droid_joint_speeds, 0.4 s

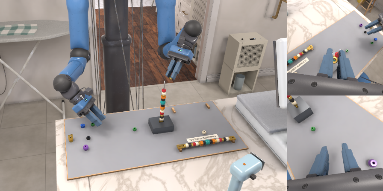R joints 17 2 101 44 -90 109, 509 -187 102, 36 61 -70, 86 -51 0, 32. L joints 5 7 132 36 -105 146, 501 123 287, 46 -54 -71, -76 -65 -1, 15. Torso joints 801. Base. Camera 1511 -282 921, -79 23 -57, 25 97 3

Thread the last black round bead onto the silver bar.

[0.29, 0.15, -0.49, 0.05, 0.06, -0.46, 0.66, -0.05, 0.03, 0.01, 0.04, -0.03, 0.02, 0.90, 0.000, 0.000, 0.000, 0.000]
